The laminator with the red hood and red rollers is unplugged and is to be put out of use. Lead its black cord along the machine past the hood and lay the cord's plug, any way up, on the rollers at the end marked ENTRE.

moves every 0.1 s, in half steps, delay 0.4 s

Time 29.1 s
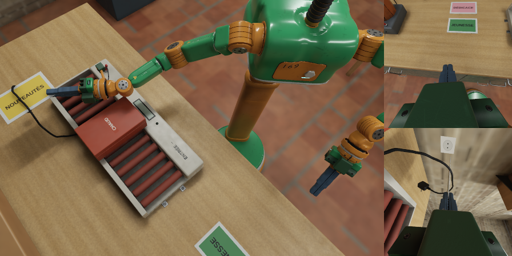C564 R392680364401500488500400500001e495669398 L594691291459576449421500562000e663628341

hold
hold
hold
hold
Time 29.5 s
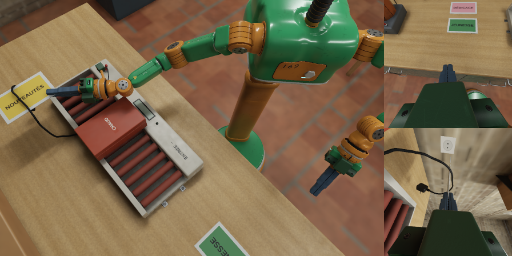C564 R392680364401500488500400500001e495669398 L594691291459576449421500562000e663628341

hold
hold
R506494503498500502500
R510480505493502507500
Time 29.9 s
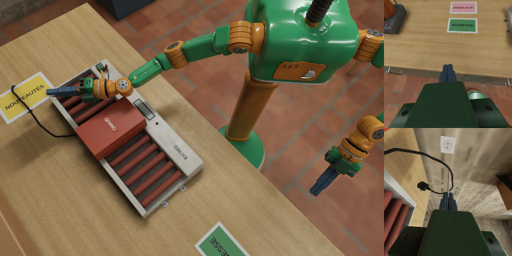C564 R392680364401500488500400500001e495669398 L594691291459576449421500562000e663628341

R519466508489504511500
R531468511489508511500
R543480512491512507500
R549490512492514505500
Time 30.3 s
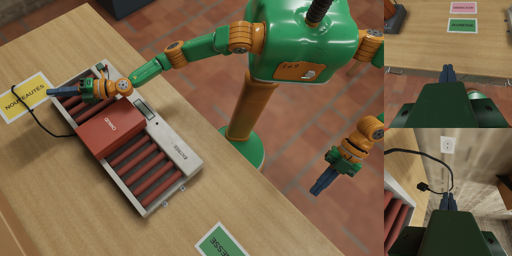C564 R393679364401499488501400500001e495669398 L594691291459576449421500562000e663628341

R551494511494514503500e519518512
R551496511494516503500
R551496511496516502500
R549498512496516502500
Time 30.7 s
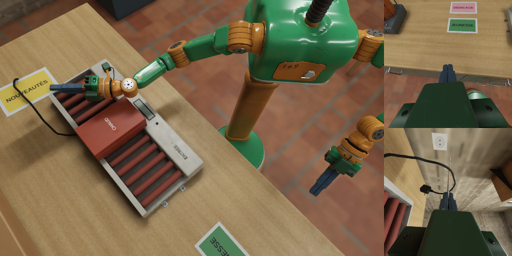C564 R398675366400494494506400507001e498672401 L594691291459576449421500562000e663628341

R549498512494514503500
R551496511494514503500
R551496511494516503500
R549498512496516502500
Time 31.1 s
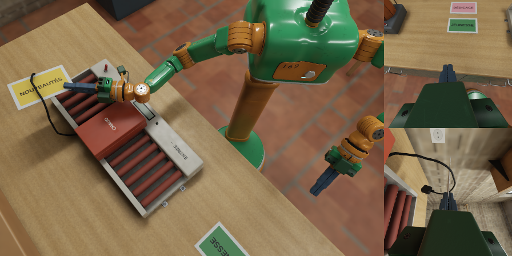C564 R409674368400494506507401510001e504677403 L594691291459576449421500562000e663628341

R547498510496514502500
R539496509496512502500
R529496507496510502500
R516496505
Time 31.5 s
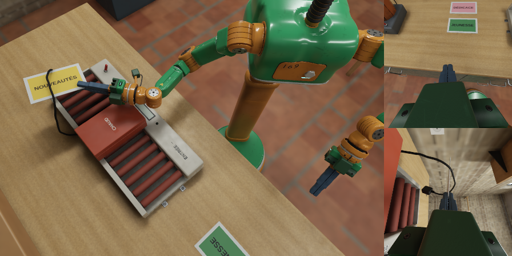C564 R419675370402494517508401512001e508682402 L594691291459576449421500562000e663628341

hold
R504496504500500504500
hold
hold
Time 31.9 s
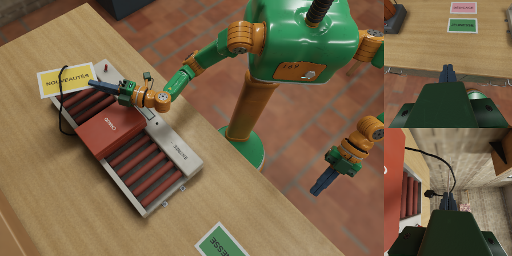C564 R426675371403495525508401514001e511684400 L594691291459576449421500562000e663628341

hold
hold
R502498502
hold
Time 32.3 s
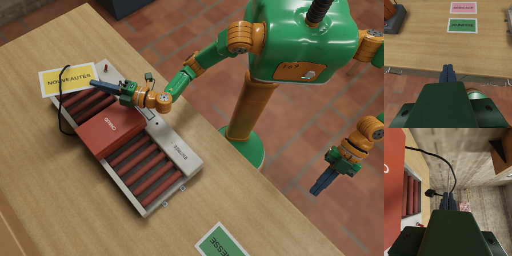C564 R426675371403495525509401514001e511684400 L594691291459576449421500562000e663628341

R502498502
hold
hold
hold
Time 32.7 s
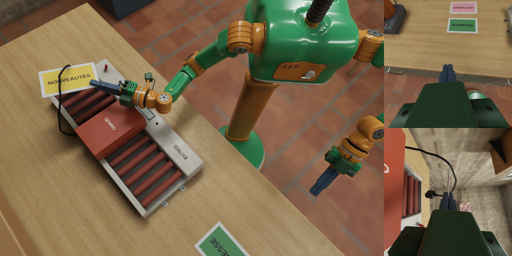C564 R426675371403495525509401514001e511684400 L594691291459576449421500562000e663628341

hold
hold
hold
hold
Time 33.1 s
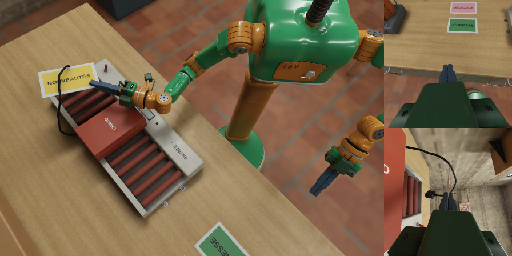C564 R426675371403495525509401514001e511684400 L594691291459576449421500562000e663628341

hold
hold
hold
hold
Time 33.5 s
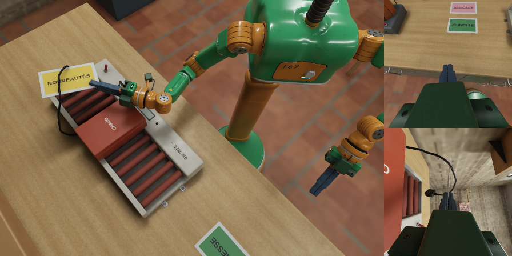C564 R426675371403495525509401514001e511684400 L594691291459576449421500562000e663628341

hold
hold
hold
hold
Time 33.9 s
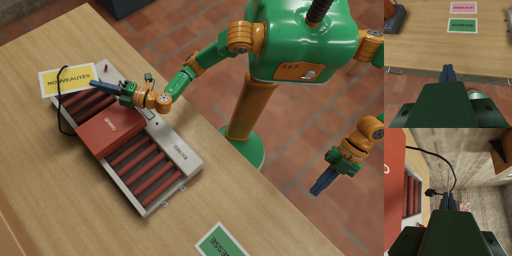C564 R426675371403495525509401514001e511684400 L594691291459576449421500562000e663628341

hold
hold
hold
hold
